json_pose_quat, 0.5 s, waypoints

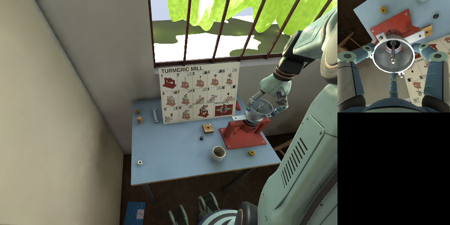R 298 -320 225, 0 0 -100, 91 41 0, 87, tips 0 -52 147, 44 26 146, -45 25 146. Base. Camera 49 183 676, 60 -22 -77, -35 -94 0
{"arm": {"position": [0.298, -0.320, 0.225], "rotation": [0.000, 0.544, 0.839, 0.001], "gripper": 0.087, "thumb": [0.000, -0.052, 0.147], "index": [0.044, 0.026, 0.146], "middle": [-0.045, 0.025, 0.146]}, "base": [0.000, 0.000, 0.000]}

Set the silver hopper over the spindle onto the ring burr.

{"arm": {"position": [0.298, -0.320, 0.219], "gripper": 0.073, "thumb": [0.000, -0.032, 0.144], "index": [0.014, 0.011, 0.139], "middle": [-0.015, 0.011, 0.139]}}
